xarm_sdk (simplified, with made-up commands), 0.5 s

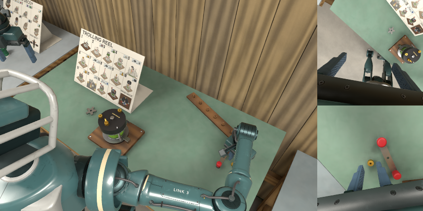R 291 -632 46, 0 -1 -100, 70 71 -1, 30. L 438 208 415, 0 0 -100, 0 -100 0, 110. Base. Camera -223 -403 990, 64 9 -77, 11 -99 -3
right.set_servo_cartesian([291.2, -632.1, 45.6, -179.6, 0.1, 135.3])
right.set_gripper_position(231)
left.set_servo_cartesian([438.2, 208.0, 415.0, 179.8, 0.3, 0.1])
left.set_gripper_position(850)
base.move(0.0, 0.0, 0.0)

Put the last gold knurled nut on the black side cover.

right.set_servo_cartesian([292.4, -632.6, 32.0, -179.5, 0.2, 135.4])
left.set_servo_cartesian([438.0, 208.3, 415.0, 179.8, 0.3, 0.1])
base.move(0.1, -0.1, 0.0)
